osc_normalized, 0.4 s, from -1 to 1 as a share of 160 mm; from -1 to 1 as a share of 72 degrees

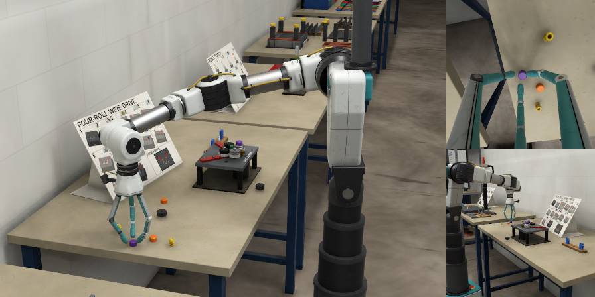R 614 139 28, -1 0 -100, -77 -64 1, 29, tips 0 -21 199, 18 11 199, -18 10 199. Base. Camera 188 1787 927, 9 -93 -35, -100 -10 -1

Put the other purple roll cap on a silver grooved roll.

[-0.001, -0.038, -0.058, 0.000, 0.000, 0.000, 0.67, 0.000, 0.000, 0.000, 0.000, 0.000, 0.000, 0.000, 0.000, 0.000, 0.000, 0.000, 0.000]
